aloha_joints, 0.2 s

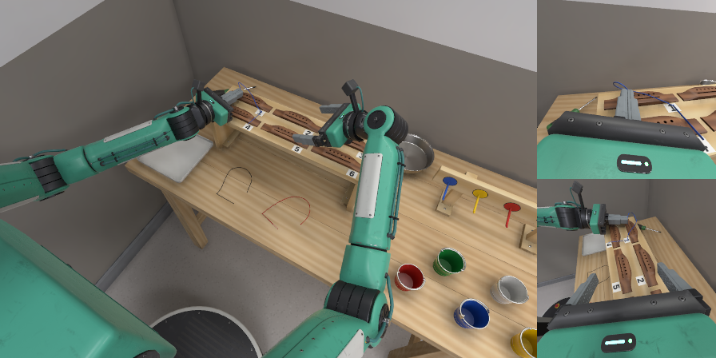R joints 43 15 -22 76 78 -81 121, 714 -67 250, 12 84 -52, 99 -13 2, 110. L joints 28 31 -41 92 -18 -29 52, 762 202 192, 97 -19 -18, -21 -97 -13, 0. Torso joints 755. Camera 183 -281 871, 45 30 -84, 52 -86 -3
[0.493, 0.543, -0.716, 1.609, -0.311, -0.503, 0.909, 0.00, 0.747, 0.255, -0.386, 1.322, 1.359, -1.405, 2.108, 1.00, 0.755]

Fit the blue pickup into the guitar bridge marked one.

[0.495, 0.544, -0.718, 1.610, -0.307, -0.505, 0.908, 0.09, 0.747, 0.255, -0.386, 1.322, 1.358, -1.405, 2.108, 1.00, 0.755]
